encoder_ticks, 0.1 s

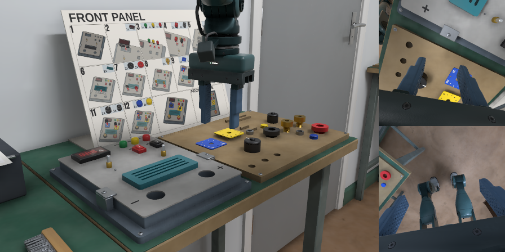R joints 113 26 -91 99 -68 95 -105, 412 -63 270, 0 0 -100, 0 -100 0, 110. L joints 36 104 -53 125 90 -71 -18, 289 433 80, 0 1 -100, 68 73 0, 50. Torso joints 367. Base. Camera -338 581 269, 94 -14 -30, -15 -99 -1
3336,2340,1011,3179,1276,3133,849,110,2461,3234,1450,3473,3076,1239,1847,50,367,0,0,2048

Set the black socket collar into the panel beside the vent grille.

3336,2340,1011,3179,1276,3132,849,110,2462,3091,1523,3465,3021,1123,2002,50,367,0,0,2048
